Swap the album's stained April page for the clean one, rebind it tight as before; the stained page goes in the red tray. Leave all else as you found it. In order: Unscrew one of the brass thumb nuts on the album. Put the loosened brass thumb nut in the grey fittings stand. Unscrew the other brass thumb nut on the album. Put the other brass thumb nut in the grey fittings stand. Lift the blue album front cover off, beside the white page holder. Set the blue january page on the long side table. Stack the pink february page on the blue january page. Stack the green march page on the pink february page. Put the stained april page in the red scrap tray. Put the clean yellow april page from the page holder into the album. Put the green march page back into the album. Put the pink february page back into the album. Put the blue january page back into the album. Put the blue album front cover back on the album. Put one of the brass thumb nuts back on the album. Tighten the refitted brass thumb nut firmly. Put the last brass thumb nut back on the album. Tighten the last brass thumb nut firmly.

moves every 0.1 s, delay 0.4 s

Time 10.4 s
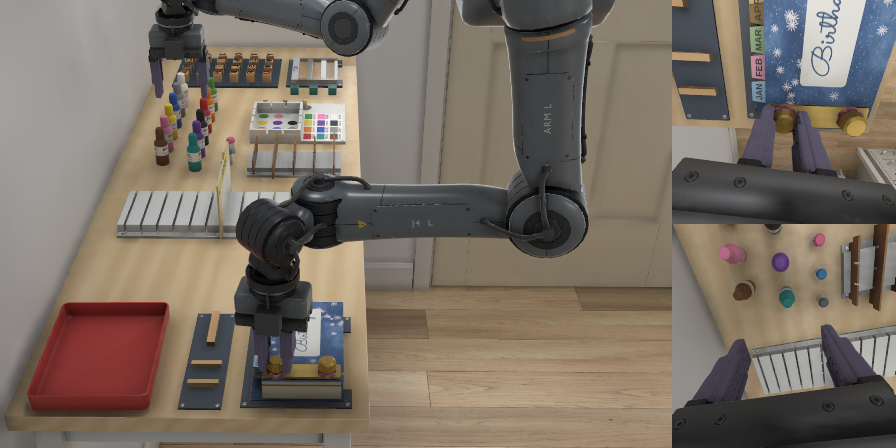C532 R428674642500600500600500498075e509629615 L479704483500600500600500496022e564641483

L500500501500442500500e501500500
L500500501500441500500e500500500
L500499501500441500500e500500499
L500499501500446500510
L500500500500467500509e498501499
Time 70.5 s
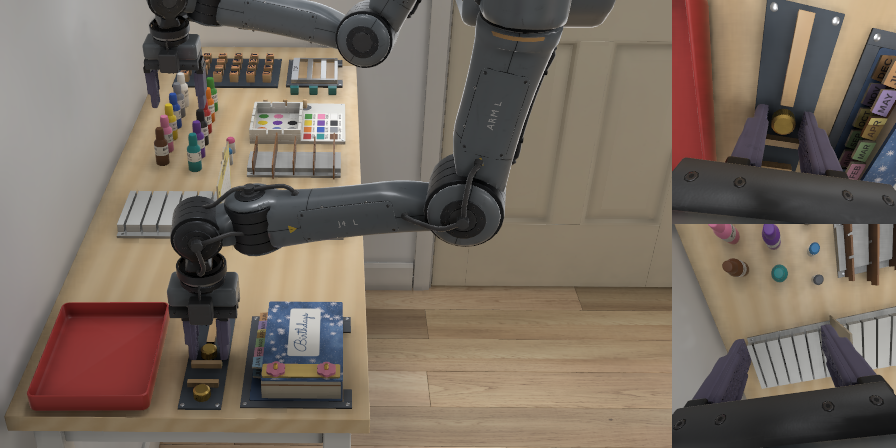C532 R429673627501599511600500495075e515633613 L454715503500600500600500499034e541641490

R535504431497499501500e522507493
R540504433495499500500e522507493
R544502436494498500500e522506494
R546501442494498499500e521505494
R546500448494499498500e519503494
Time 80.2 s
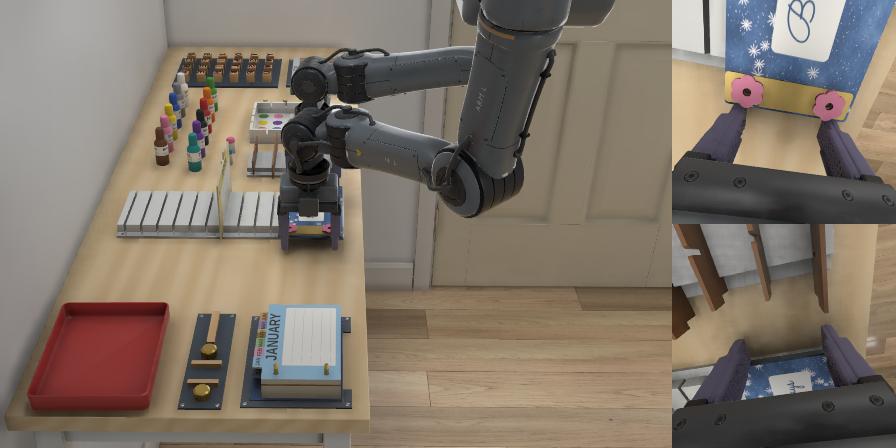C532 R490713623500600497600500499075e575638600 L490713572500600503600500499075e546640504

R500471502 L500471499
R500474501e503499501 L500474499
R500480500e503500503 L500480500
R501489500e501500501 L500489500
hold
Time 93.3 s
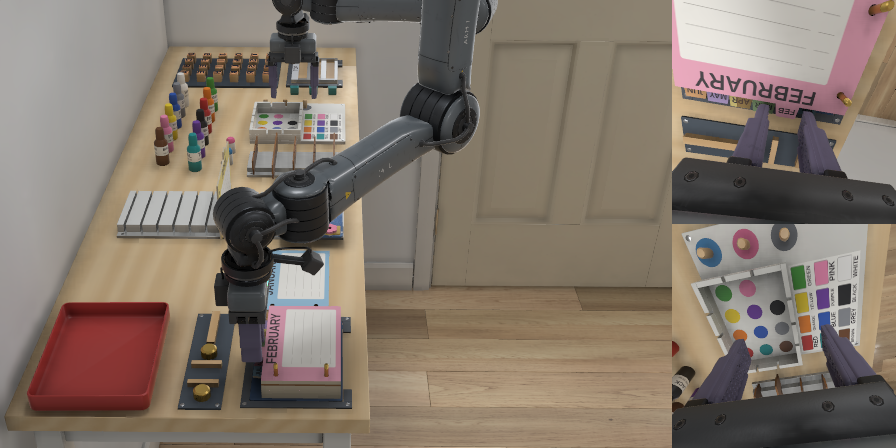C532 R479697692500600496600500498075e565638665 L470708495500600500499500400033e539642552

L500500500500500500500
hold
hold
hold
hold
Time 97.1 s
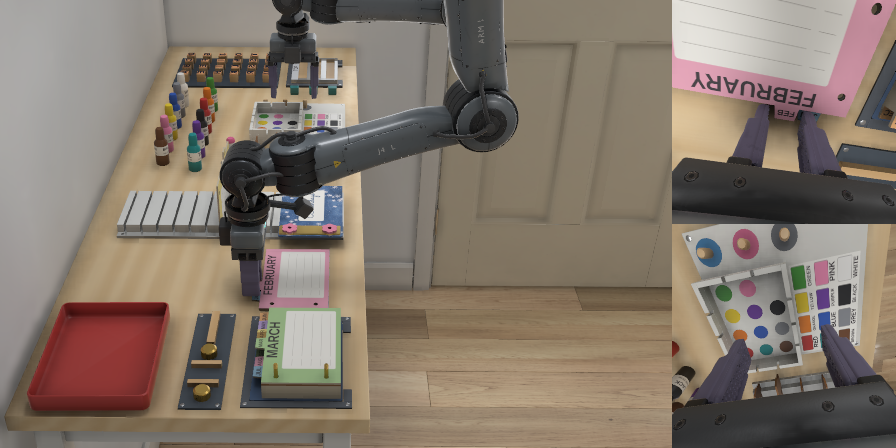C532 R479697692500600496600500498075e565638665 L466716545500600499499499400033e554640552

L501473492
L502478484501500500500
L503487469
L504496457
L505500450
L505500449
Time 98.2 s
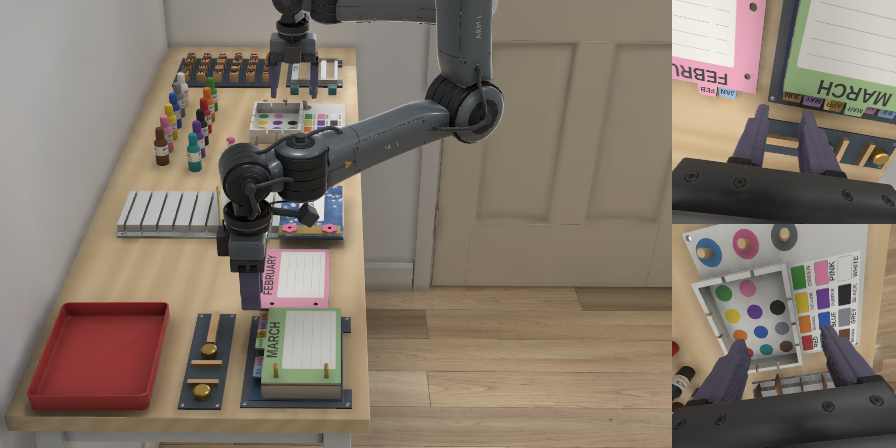C532 R479697692500600496600500498075e565638665 L469704518500600501499501400033e549641560

hold
hold
hold
L499506500
L499511500
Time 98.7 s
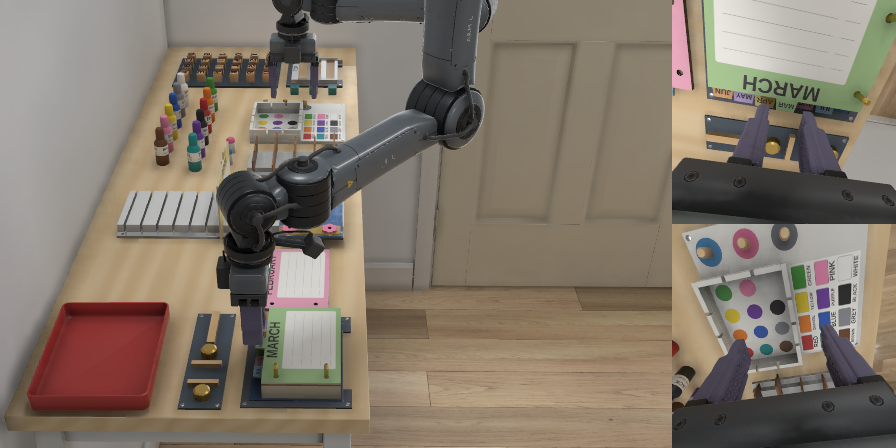C532 R479697692500600496600500498075e565638665 L471704501500600500498500400033e541642556

L500512500
L500510500
L500505500
hold
L500500500500500500467
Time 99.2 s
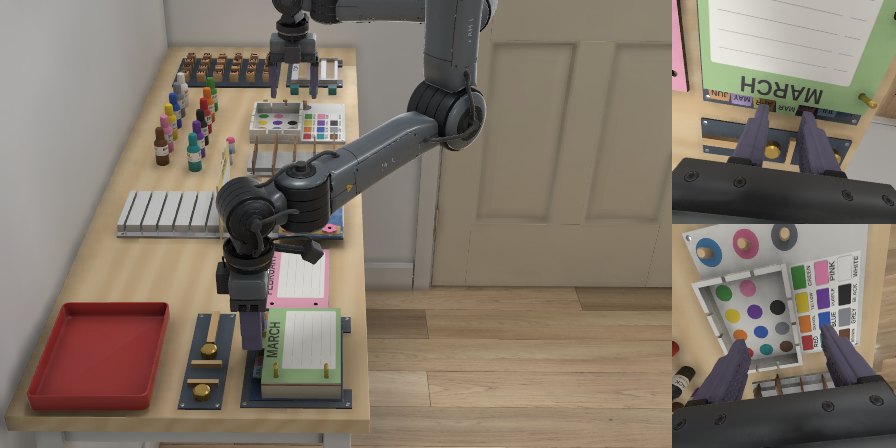C532 R479697692500600496600500498075e565638665 L470707501500600500498500400033e542642555

hold
hold
hold
hold
hold
hold
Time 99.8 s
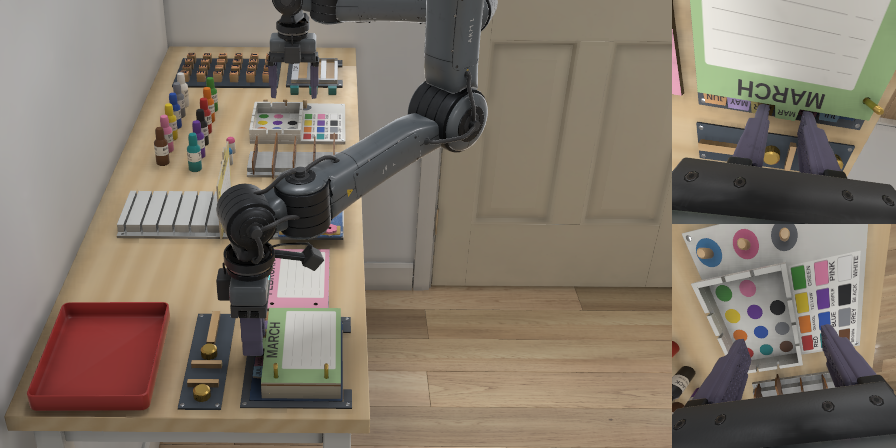C532 R479697692500600496600500498075e565638665 L470709501500600500498500400026e542642554

hold
L500493500
L500485500
L500482500
L500482500
L500489500
hold
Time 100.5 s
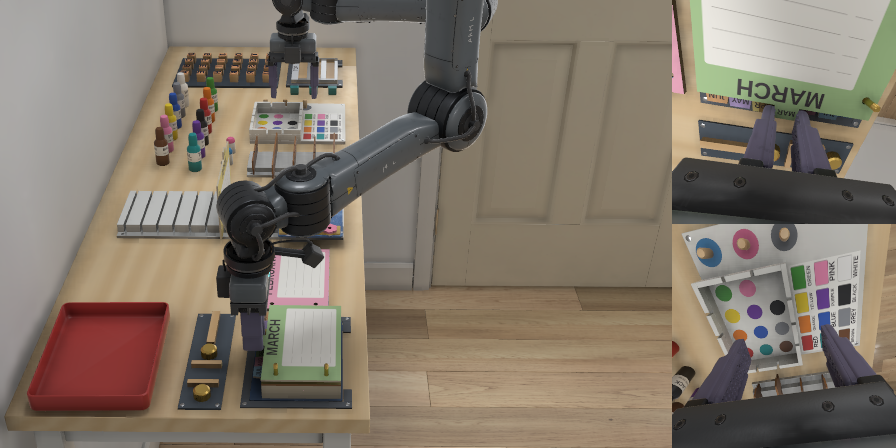C532 R479697692500600496600500498075e565638665 L470707501500600500498500400021e542642554

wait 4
L500499499
hold
hold
hold
L499500512
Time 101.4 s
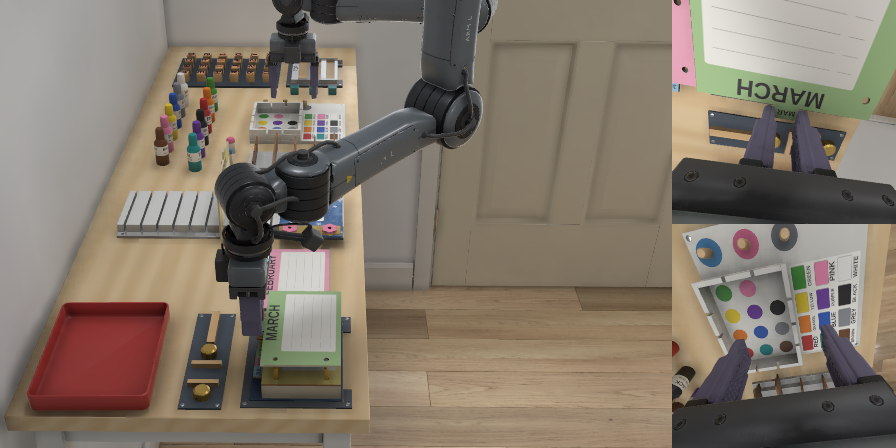C532 R479697692500600496600500498075e565638665 L470701501500600500498500400021e541642557

L498500525
L497501539
L496500547
L495500552
L495500553
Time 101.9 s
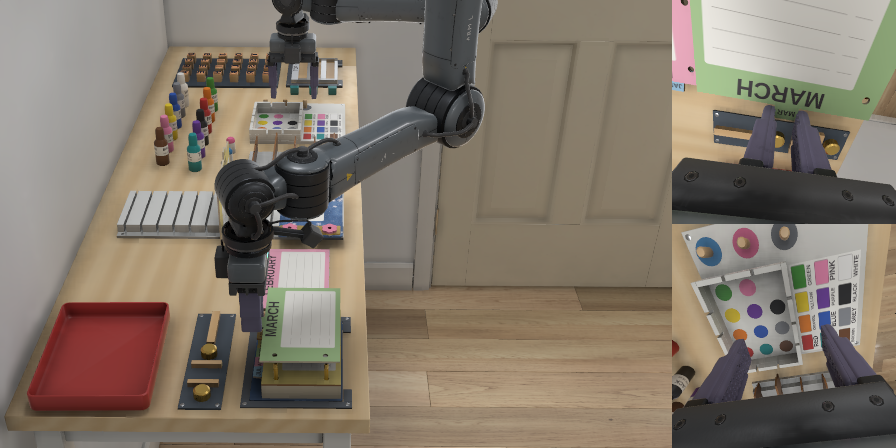C532 R479697692500600496600500498075e565638665 L470701505500600500498500400021e541642557

L495500553
L495501551
L495506545
L496513538
L498524522
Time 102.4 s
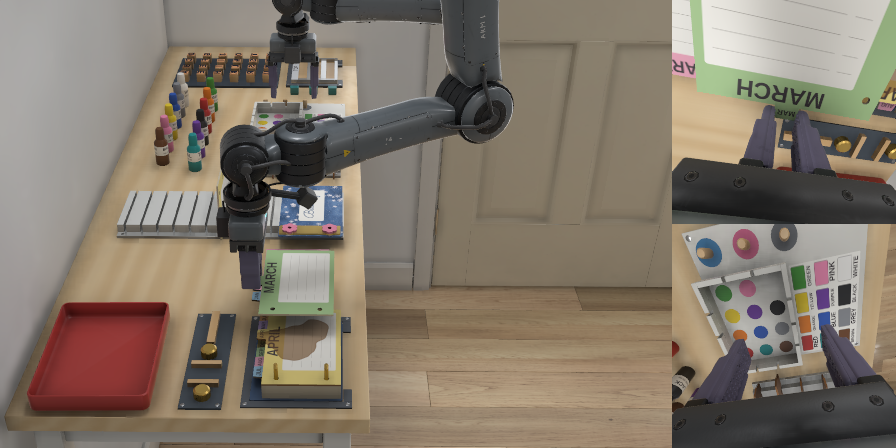C532 R479697692500600496600500498075e565638665 L468701532500600499499499400021e552640559

L499531508
L500525501
L500514500500500500512e496501493
L500506500
L500502498
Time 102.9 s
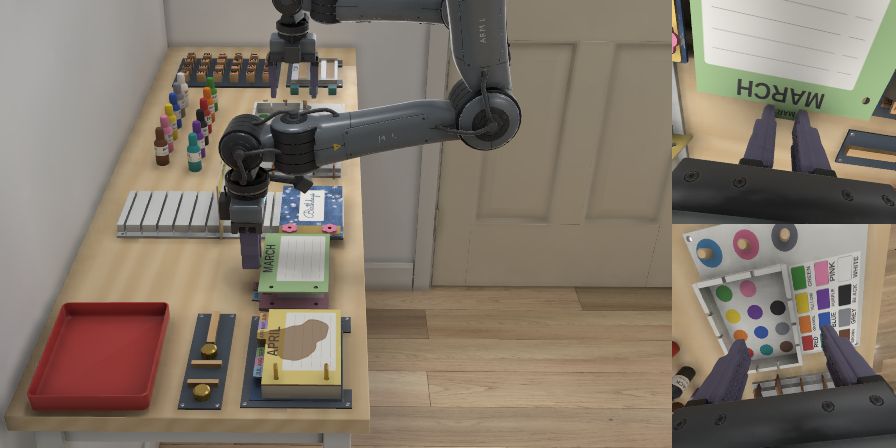C532 R479697692500600496600500498075e565638665 L466709551500600500499500400021e555640553

hold
hold
hold
hold
hold
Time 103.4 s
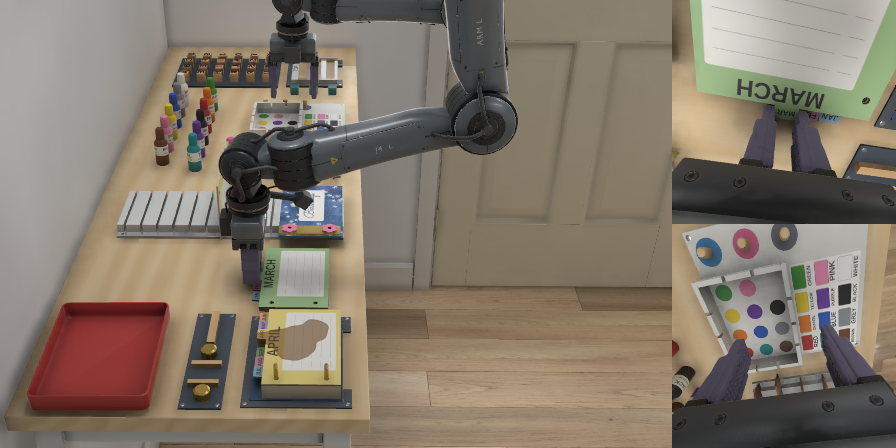C532 R479697692500600496600500498075e565638665 L466715551500600500499500400023e554640550

L500486500
L500474499
L501475492
L502481482
L503489467
L504497455
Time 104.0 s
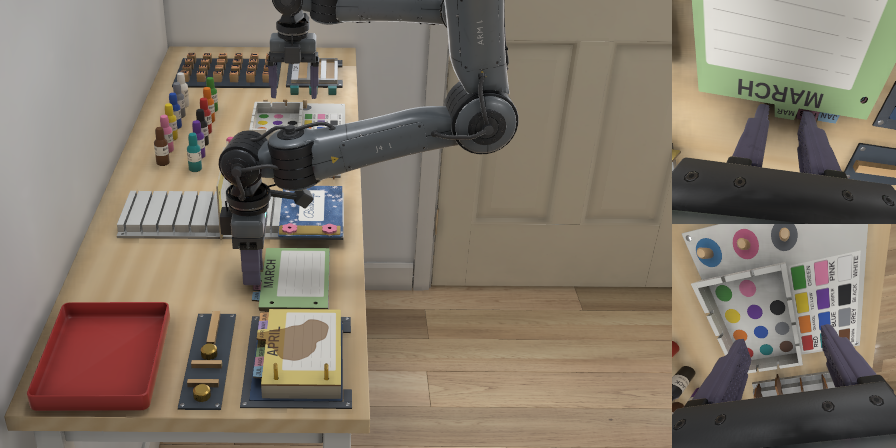C532 R479697692500600496600500498075e565638665 L466713551500600500499500400033e554640551

L506500450
L506500449500500500500
L505500448
L504500450
L504502460
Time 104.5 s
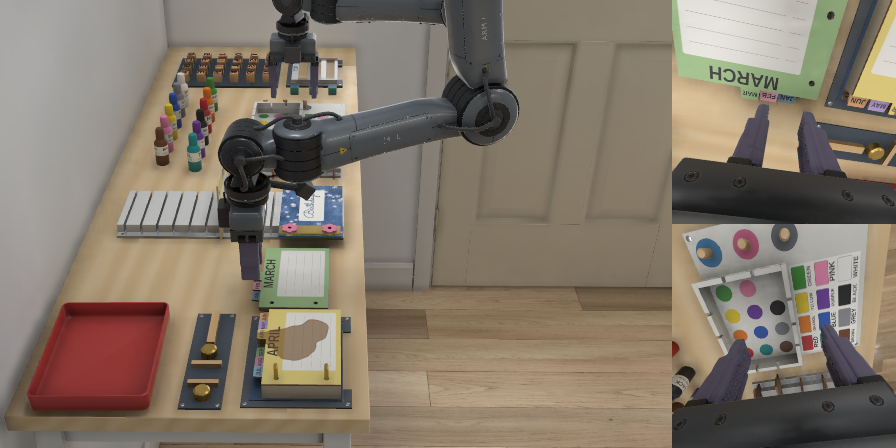C532 R479697692500600496600500498075e565638665 L467704537500600500498500400033e554640558

L503504473
L502503487
L500500496
hold
L500500500
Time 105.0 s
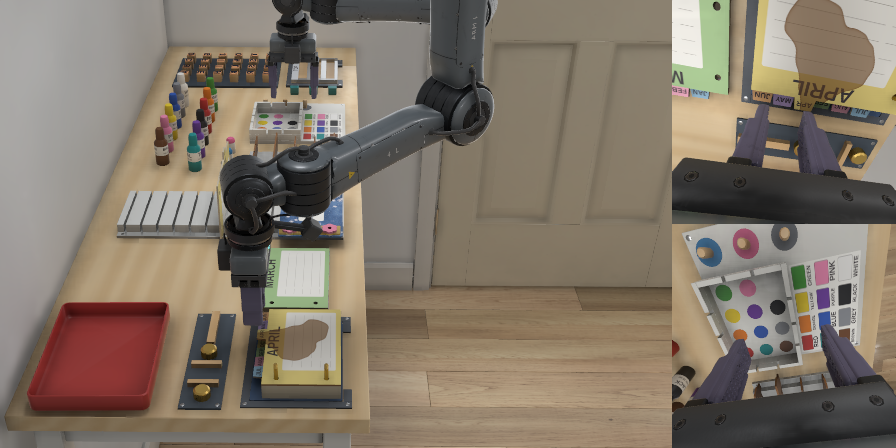C532 R479697692500600496600500498075e565638665 L470704510500600500498500400033e545642558

L500501500
L500505500
L500510500
L501512500
L500510500
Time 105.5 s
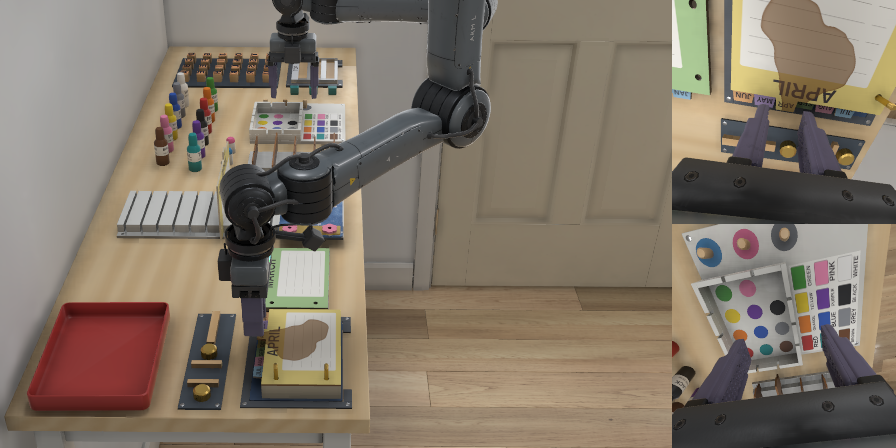C532 R479697692500600496600500498075e565638665 L470705507500600500498500400033e544642557

L500505500
hold
L500500500500500500467
hold
hold
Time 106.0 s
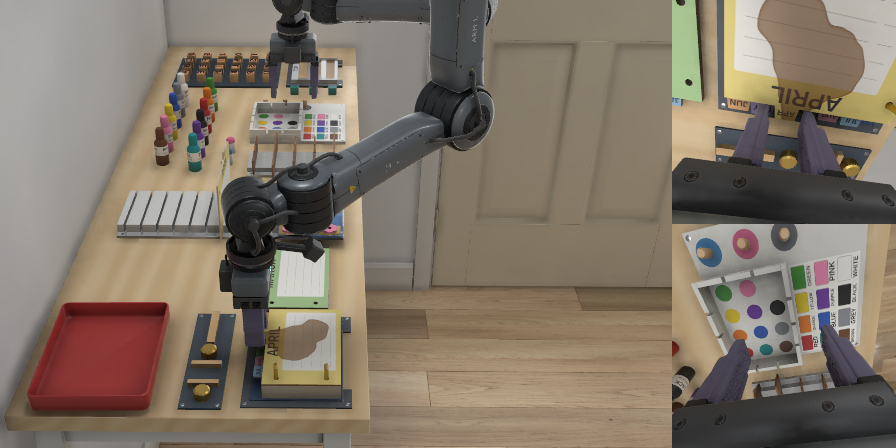C532 R479697692500600496600500498075e565638665 L471710507500600500498500400033e545642555

hold
hold
hold
hold
hold
L500496500
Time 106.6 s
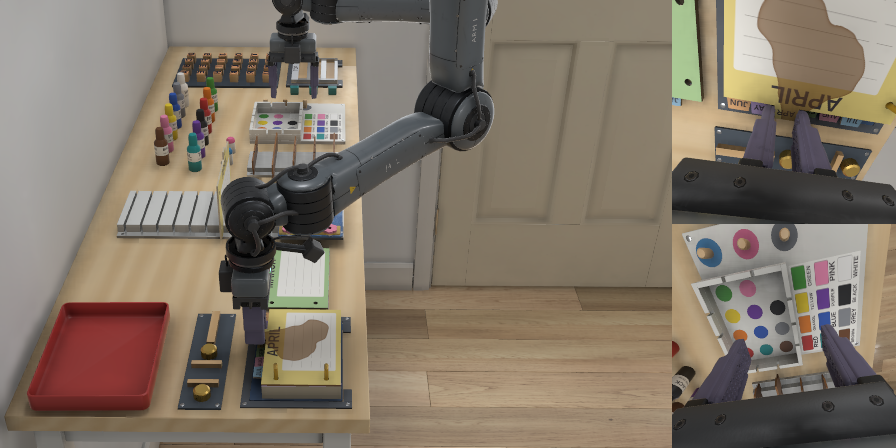C532 R479697692500600496600500498075e565638665 L471710507500600500498500400021e545642555

L500491500
L499487500
L500485500
L500485500
L500487500
L500492500
hold
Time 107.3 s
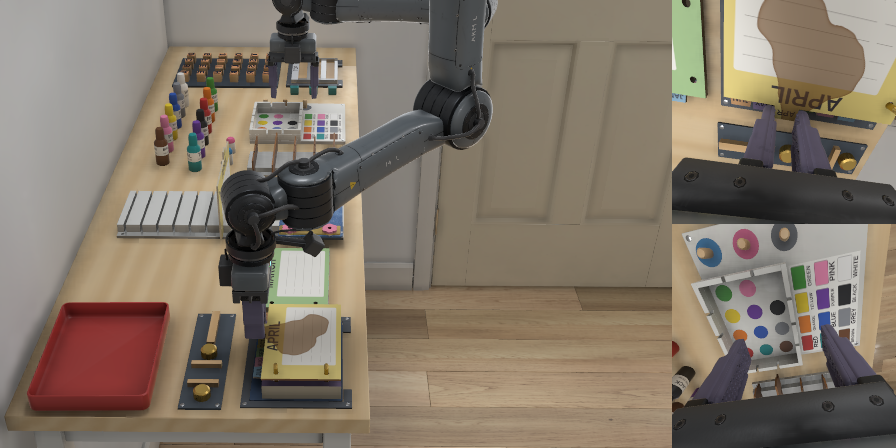C532 R479697692500600496600500498075e565638665 L470707507500600500498500400021e544642556

hold
hold
L491500500
L480500500
L466499500
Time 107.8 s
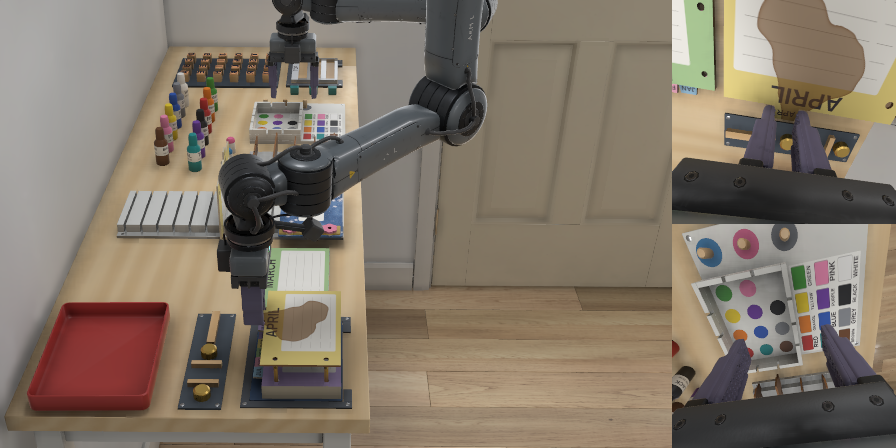C532 R479697692500600496600500498075e565638665 L470701507500600500498500400021e543642559

L457500499
L452500499500499500500
L451499500
L451499500
L451499500
